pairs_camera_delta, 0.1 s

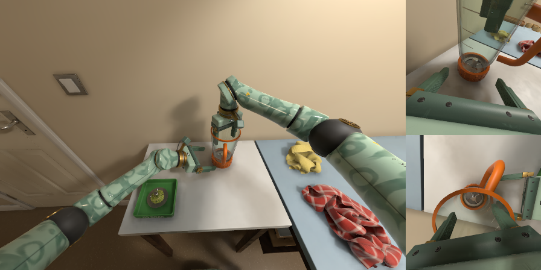R 93 12 574, 2 74 67, -87 35 -36, 80. L 20 105 617, 83 7 56, 40 62 -67, 107. Base. Camera 550, 0 -74 -67

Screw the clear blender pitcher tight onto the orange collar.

R: position x=-1 y=+3 z=+2 rotation rx=+0.2 ry=+0.0 rz=-0.1 grip=+30 | L: position x=+0 y=+0 z=+0 | base forward=+0 left=+0 turn_left=+0.0
